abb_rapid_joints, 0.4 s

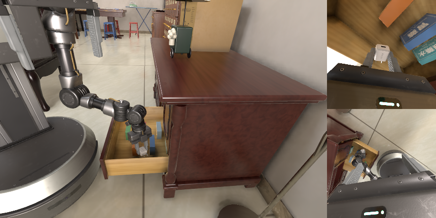R joints 133 -18 -121 76 -55 50 -172, 493 92 642, 0 0 -100, 0 -100 0, 110. L joints -1 -8 28 91 -2 -79 139, 401 352 105, 17 -5 -98, 25 97 0, 36. Torso joints 369. Camera 809 -21 720, -51 67 -55, 77 63 5
T_ROB_R: MoveAbsJ [132.8,-17.5,-120.5,75.6,-55.0,49.8,-172.2], vmax, fine, tool0;
T_ROB_R: g_MoveTo 110.0;
T_ROB_L: MoveAbsJ [-0.9,-7.9,28.1,91.3,-2.2,-79.5,138.7], vmax, fine, tool0;
T_ROB_L: g_MoveTo 35.9;
Set_torso [368.7];

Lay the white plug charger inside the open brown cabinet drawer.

T_ROB_R: MoveAbsJ [132.7,-17.5,-120.5,75.7,-54.9,49.7,-172.2], vmax, fine, tool0;
T_ROB_L: MoveAbsJ [0.9,-5.7,28.4,77.0,-3.8,-67.8,140.2], vmax, fine, tool0;
T_ROB_L: g_MoveTo 0.0;
